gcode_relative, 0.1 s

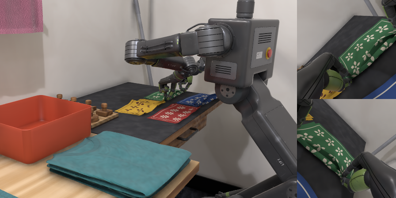R 442 -223 780, 13 3 -99, 93 35 13, 0, tips 15 38 123, 17 52 125, 6 45 63, -10 43 56, -22 42 51. L 405 -30 780, 12 2 -99, -99 -4 -12, 0, tips 13 -38 125, 17 -53 126, 7 -45 63, -10 -43 57, -22 -42 52. Base. Camera -536 1182 1201, 63 -72 -27, -75 -66 2

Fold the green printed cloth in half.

T1 G91 G1 X0.0 Y0.0 Z0.0 A0.0 B0.0 C0.0 S18.4
T1 M100 (thumb) -0.5 -8.9 0.8
T1 M100 (index) -0.9 9.4 0.8
T1 M100 (middle) 0.0 -0.8 2.5
T1 M100 (ring) 0.0 0.2 1.8
T1 M100 (little) 0.5 -1.0 3.1
T2 G91 G1 X0.0 Y0.0 Z0.0 A0.0 B0.0 C0.0 S19.7
T2 M100 (thumb) -0.6 10.4 0.8
T2 M100 (index) -1.4 -10.8 0.5
T2 M100 (middle) 0.0 0.7 2.4
T2 M100 (ring) 0.0 0.4 2.8
T2 M100 (little) 0.4 1.0 2.1
